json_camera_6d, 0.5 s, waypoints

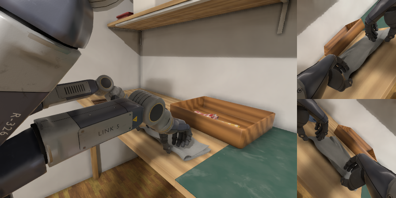R 79 155 529, 13 90 42, 62 -40 68, 27, tips 15 26 124, 21 68 125, 4 67 125, -13 69 122, -28 71 109. L -22 115 673, 19 93 32, -94 27 -22, 27, tips 15 -26 124, 21 -68 125, 4 -68 125, -13 -69 121, -28 -70 110. Base. Camera 1070, 1 -96 -27
{"right": {"position": [0.079, 0.155, 0.529], "rotation": [-0.776, -0.174, 0.606, 0.618, -0.403, 0.675], "gripper": 0.027, "thumb": [0.015, 0.026, 0.124], "index": [0.021, 0.068, 0.125], "middle": [0.004, 0.067, 0.125], "ring": [-0.013, 0.069, 0.122], "little": [-0.028, 0.071, 0.109]}, "left": {"position": [-0.022, 0.115, 0.673], "rotation": [0.295, 0.254, -0.921, -0.935, 0.273, -0.225], "gripper": 0.027, "thumb": [0.015, -0.026, 0.124], "index": [0.021, -0.068, 0.125], "middle": [0.004, -0.068, 0.125], "ring": [-0.013, -0.069, 0.121], "little": [-0.028, -0.070, 0.110]}, "base": [0.000, 0.000, 0.000]}

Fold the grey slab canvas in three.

{"right": {"position": [0.081, 0.158, 0.528], "rotation": [-0.778, -0.173, 0.604, 0.626, -0.301, 0.720], "gripper": 0.020, "thumb": [0.015, 0.029, 0.124], "index": [0.021, 0.066, 0.125], "middle": [0.004, 0.065, 0.125], "ring": [-0.013, 0.064, 0.122], "little": [-0.028, 0.066, 0.109]}, "left": {"position": [-0.019, 0.118, 0.671], "rotation": [0.295, 0.254, -0.921, -0.951, 0.170, -0.258], "gripper": 0.021, "thumb": [0.015, -0.029, 0.124], "index": [0.021, -0.064, 0.125], "middle": [0.004, -0.063, 0.125], "ring": [-0.013, -0.064, 0.121], "little": [-0.028, -0.066, 0.110]}, "base": [0.000, 0.000, 0.000]}
